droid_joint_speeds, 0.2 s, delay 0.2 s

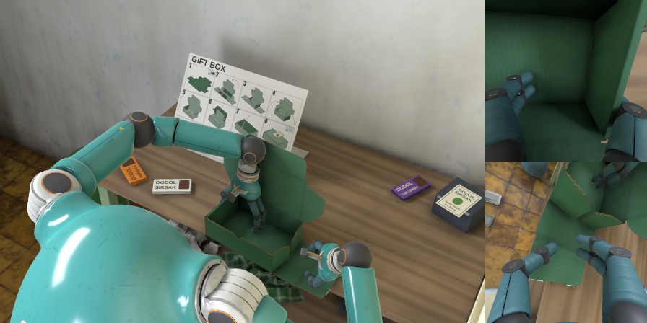R joints 22 58 6 126 80 -75 11, 428 -238 811, 30 56 -77, 83 25 51, 28, tips 0 -22 144, 12 23 146, -12 23 146. L joints 106 33 -80 80 90 -88 -27, 507 20 786, -11 9 -99, 11 99 8, 100, tips 0 59 146, 12 -58 147, -12 -58 147. Torso joints 395. Base. Camera -532 -623 2032, 65 40 -65, 52 -85 0

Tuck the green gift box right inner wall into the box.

[-0.37, -0.25, 0.36, -0.17, 0.47, 0.17, -1.46, 0.77, 0.000, -0.038, 0.016, 0.000, 0.033, 0.013, 0.000, 0.023, 0.013, 0.02, 0.01, 0.01, 0.01, 0.01, -0.01, 0.01, 0.20, 0.000, 0.000, 0.000, 0.000, 0.000, 0.000, 0.000, 0.000, 0.000, -0.007, 0.000, 0.000, 0.00]
